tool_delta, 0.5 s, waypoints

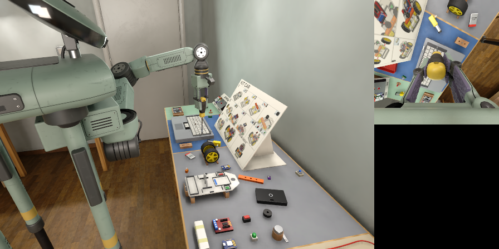R 54 365 956, 0 100 0, -84 0 -54, 31. Base. Camera 555, -2 44 90, 100 5 0

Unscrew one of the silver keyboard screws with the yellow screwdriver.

R497499501501500368491 B500500500
